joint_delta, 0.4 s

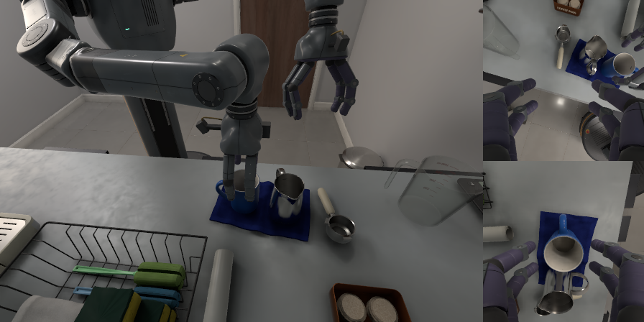R joints 75 13 -63 43 -117 95 71, 775 -62 116, 0 0 -100, -71 71 0, 97, tips 22 -58 176, 22 58 176, -22 58 176, -22 -58 176. L joints 99 40 -99 68 -82 69 -93, 795 162 224, 29 -17 -94, -50 -87 0, 98, tips 23 59 176, 22 -59 176, -22 -58 176, -22 58 176. Torso joints 675. Camera 1064 -288 510, -58 44 -68, 62 78 -2

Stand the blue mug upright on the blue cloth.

R506560510674535580599501t500500500i500500500m500500500r500500500 L500500500500500500500501t500500500i500500500m500500500r500501500
